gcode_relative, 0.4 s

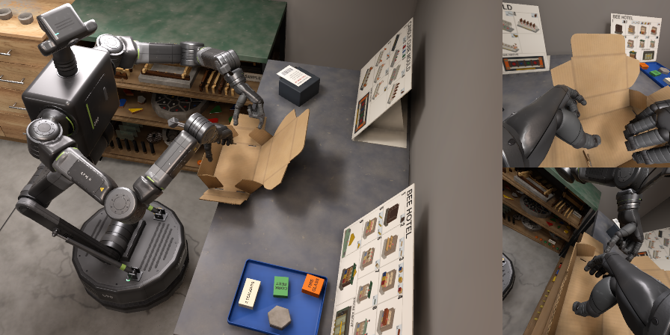R 484 -18 90, 1 0 -100, 15 99 0, 67, tips 15 6 124, 21 88 125, 4 88 125, -12 89 122, -27 87 110. L 569 101 115, -1 -65 -76, -100 -2 3, 46, tips 15 -4 125, 15 -88 126, 6 -44 75, -10 -40 66, -21 -39 60. Base. Camera 873 -1065 1250, -16 64 -75, 97 23 -2

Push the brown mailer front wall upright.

T1 G91 G1 X-79.5 Y35.5 Z-2.0 A0.0 B0.2 C0.9 S67.9
T2 G91 G1 X13.2 Y8.1 Z-3.5 A-21.3 B1.4 C1.9 S42.9
T2 M100 (thumb) 0.0 1.2 0.1
T2 M100 (index) 0.0 -2.8 0.0
T2 M100 (little) -0.2 1.0 -0.1
